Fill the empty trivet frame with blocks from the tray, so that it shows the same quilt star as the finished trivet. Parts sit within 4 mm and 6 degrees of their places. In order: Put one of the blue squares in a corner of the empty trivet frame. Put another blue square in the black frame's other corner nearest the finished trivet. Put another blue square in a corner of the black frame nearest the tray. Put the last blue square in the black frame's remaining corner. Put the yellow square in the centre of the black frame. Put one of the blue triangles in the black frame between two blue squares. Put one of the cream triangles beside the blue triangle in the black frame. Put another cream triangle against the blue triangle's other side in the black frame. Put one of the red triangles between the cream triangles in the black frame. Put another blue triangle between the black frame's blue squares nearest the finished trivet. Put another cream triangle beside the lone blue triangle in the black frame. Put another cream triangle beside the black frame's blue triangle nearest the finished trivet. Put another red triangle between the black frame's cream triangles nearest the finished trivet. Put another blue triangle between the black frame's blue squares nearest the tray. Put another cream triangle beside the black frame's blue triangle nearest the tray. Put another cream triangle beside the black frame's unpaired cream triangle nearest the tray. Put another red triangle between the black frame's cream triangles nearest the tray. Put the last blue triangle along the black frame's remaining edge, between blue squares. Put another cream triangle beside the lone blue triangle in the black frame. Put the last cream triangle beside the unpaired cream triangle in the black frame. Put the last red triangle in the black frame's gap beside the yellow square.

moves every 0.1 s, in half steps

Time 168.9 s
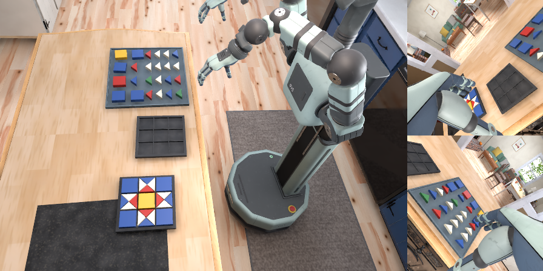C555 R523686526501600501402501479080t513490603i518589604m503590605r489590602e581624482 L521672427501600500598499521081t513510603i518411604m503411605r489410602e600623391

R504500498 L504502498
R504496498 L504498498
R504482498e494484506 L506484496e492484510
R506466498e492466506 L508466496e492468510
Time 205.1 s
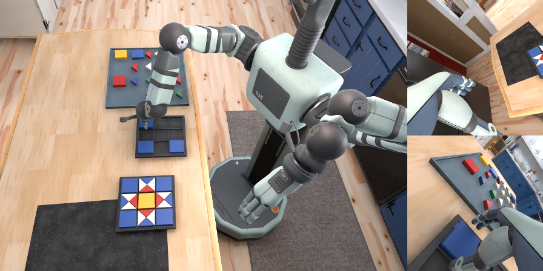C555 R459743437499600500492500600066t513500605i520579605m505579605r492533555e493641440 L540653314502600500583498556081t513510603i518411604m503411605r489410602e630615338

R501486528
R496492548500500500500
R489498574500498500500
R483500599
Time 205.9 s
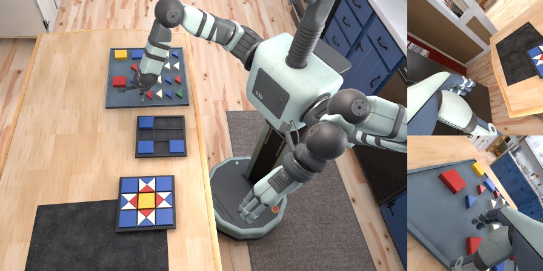C555 R451742473500600499489501599066t513500605i520579605m505579605r492534555e489635463 L540652314502600500583498556081t513510603i518411604m503411605r489410602e630615338

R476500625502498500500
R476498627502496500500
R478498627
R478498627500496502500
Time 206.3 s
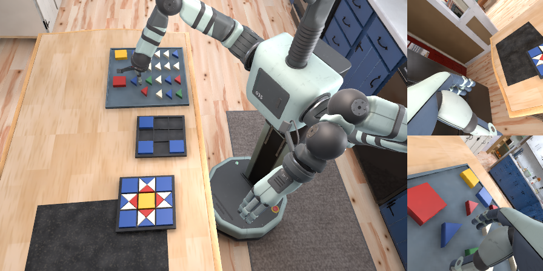C555 R446742498501600499487501599066t513500605i520579605m505579605r492534555e488635478 L540652314502600500583498556081t513510603i518411604m503411605r489410602e630615338

R478498627
R479496629502496502500
R478496625
R480496617502496500500
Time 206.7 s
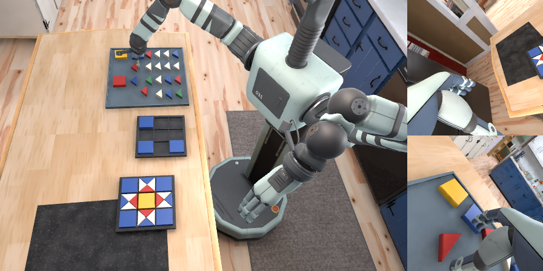C555 R441742524500600499484501599066t513500605i520579605m505579605r492534555e489637492 L540652314502600500583498556081t513510603i518411604m503411605r489410602e630615338

R484496605
R489498584
R494502558
R499502530
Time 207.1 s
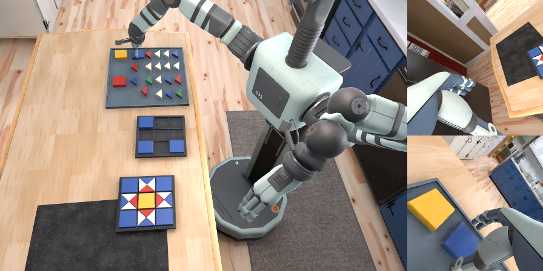C555 R438743539501600500483501599066t513500605i520579605m505579605r492534555e490642500 L540652314502600500583499556081t513510603i518411604m503411605r489410602e630614338

R504500512
R506498504
hold
R506496502500498500500
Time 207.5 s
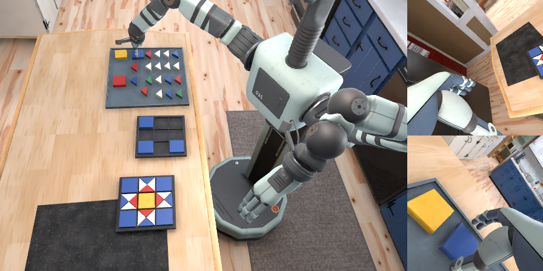C555 R438744540500600500483500599066t513500605i520579605m505579605r492534555e490643500 L540652314502600500583499556081t513510603i518411604m503411605r489410602e630614338

hold
hold
R508502504502500502500
R510508502
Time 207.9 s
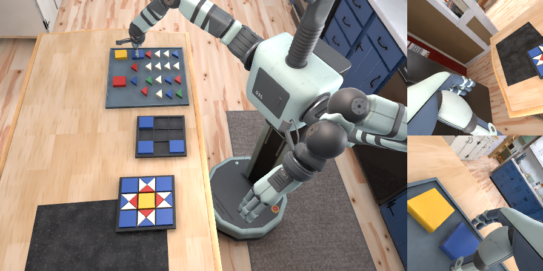C555 R438744541500600500482500598066t513500605i520579605m505579605r492534555e490643500 L540652314502600500583499556081t513510603i518411604m503411605r489410602e630614338

R510514502
R506512504
R506510504
R506508502
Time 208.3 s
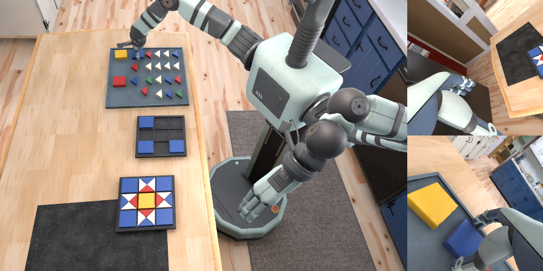C555 R438748541500600500482500598066t513500605i520579605m505579605r492534555e489645500 L540652314502600500583499556081t513510603i518411604m503411605r489410602e630614338

hold
R504498502
hold
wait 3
R506494502
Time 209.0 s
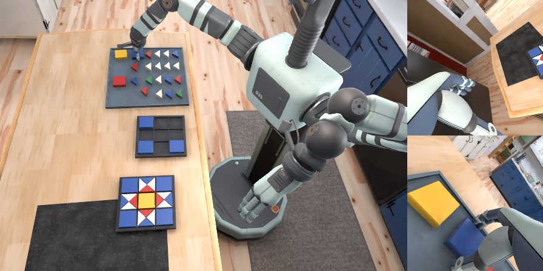C555 R438749540500600500482500598066t513500605i520579605m505579605r492534555e489646500 L540652314502600500583499556081t513510603i518411604m503411605r489410602e630614338

R506492502
hold
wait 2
Rt500502500i500497500m500497500
Rt500504500i500495500m500495500
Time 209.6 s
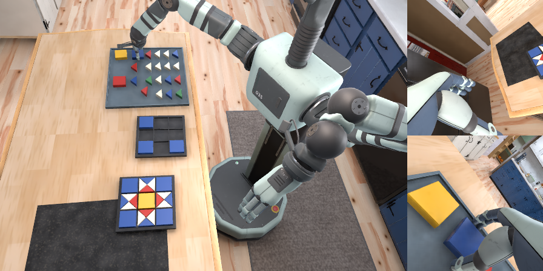C555 R438748540500600500482500598064t513501605i520577605m505578605r492534555e489646500 L540652314502600500583499556081t513510603i518411604m503411605r489410602e630614338

Rt500504500m500495500
Rt500504500i500495500m500495500
Rt500504500i500495500m500495500
Rt500504500m500495500
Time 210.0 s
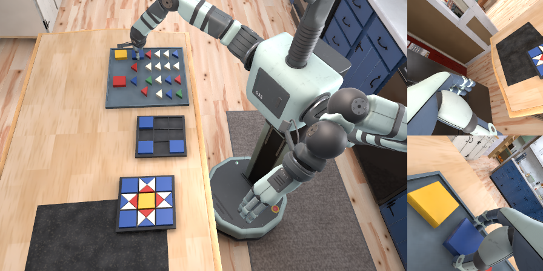C555 R438748540500600500482500598054t513505605i520571605m505571605r492534555e489646500 L540652314502600500583499556081t513510603i518411604m503411605r489410602e630614338

Rt500499500i500499500m500495500
Rt500502500i500499500m500499500
Rt500508500i499497500m500498500r500500498
Rt500511500i499496500m500498499
R504492502m500496499r500500497
R504484502i500495500m500495499
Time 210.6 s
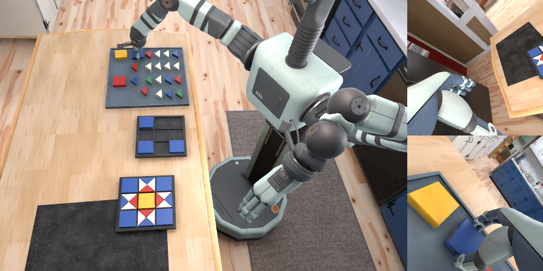C555 R438748540500600500482500598052t513506605i520571605m505571605r492534553e489646500 L540652314502600500583499556081t513510603i518411604m503411605r489410602e630614338

R506476502r500500498
R506468502r500500498
R508464498
R513466486r500500498
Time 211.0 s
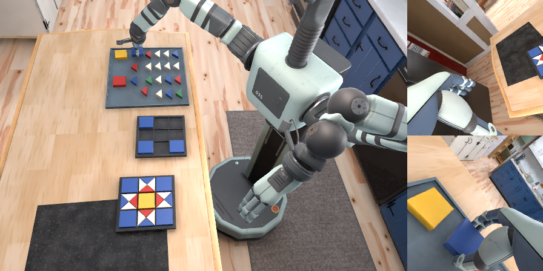C555 R439742539500600500482500598052t513506605i520570605m505570605r492534550e490641500 L540652314502600500583499556081t513510603i518411604m503411605r489410602e630614338

R523474467
R534484443502502502500r500501498
R545492422
R553496406500504500500
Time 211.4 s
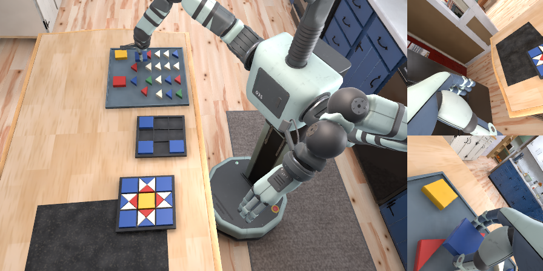C555 R446740526499600501483499599052t513506605i520570606m505570605r492535548e492635496 L540652314502600500583499556081t513510603i518411604m503411605r489410602e630614338

R556498396
R558498394500504500500r500501499
R558500394
R558500394500504500500
